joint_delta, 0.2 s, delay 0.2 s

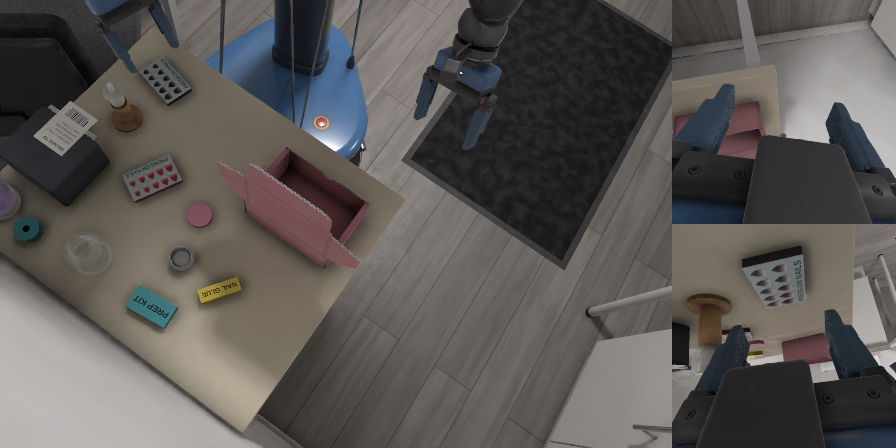R joints 7 -16 112 37 -80 112, 404 -124 73, 32 55 -77, -86 50 1, 78. L joints 44 -14 125 16 -86 110, 374 412 132, 48 8 -87, 41 86 30, 94. Torso joints 746. Base. Camera 878 293 898, -33 0 -94, -32 94 12

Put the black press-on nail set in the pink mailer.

R498501502486492495500
